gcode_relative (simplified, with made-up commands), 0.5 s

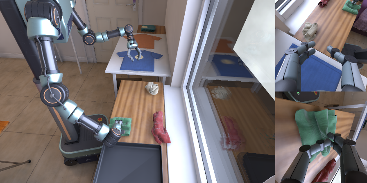R 327 -386 29, 21 70 -68, 13 67 73, 0, tips 0 16 134, 12 24 149, -12 23 149. L 528 122 211, 11 -63 -77, -99 -16 0, 30, tips 0 24 146, 12 -23 147, -12 -23 147. Base. Camera 310 -978 846, 16 73 -66, 98 -20 1

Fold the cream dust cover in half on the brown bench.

T1 G91 G1 X0.0 Y0.0 Z0.0 A0.0 B0.0 C0.0 S9.5
T1 M100 (index) 0.0 15.0 -0.7
T1 M100 (middle) 0.0 15.2 -0.6
T2 G91 G1 X0.0 Y0.0 Z0.0 A0.0 B0.0 C0.0 S30.2
